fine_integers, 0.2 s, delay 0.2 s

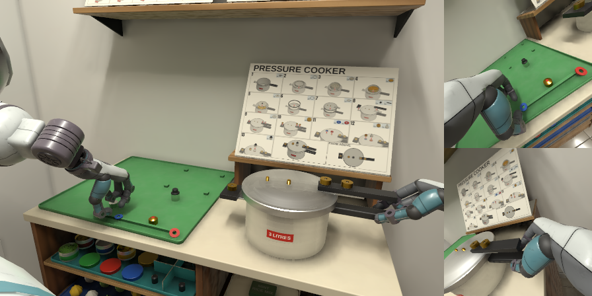R 828 -326 109, -20 80 -57, 97 25 0, 11, tips 22 37 153, 23 80 154, 9 55 78. L 573 284 28, -1 1 -100, -99 -17 1, 13, tips 24 -34 133, 26 -82 135, 9 -54 93. Base. Camera 137 -352 455, 79 52 -32, 56 -83 1
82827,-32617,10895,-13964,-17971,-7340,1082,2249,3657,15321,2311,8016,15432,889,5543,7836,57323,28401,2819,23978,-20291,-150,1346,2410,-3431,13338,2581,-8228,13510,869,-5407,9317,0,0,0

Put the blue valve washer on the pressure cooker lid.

82781,-32544,10890,-13941,-17994,-7334,0,2455,6662,14285,2809,5068,14330,887,5546,7828,57525,27487,1252,24035,-20156,-38,1346,2405,-3470,13260,2584,-8219,13533,869,-5399,9320,-5,7,3
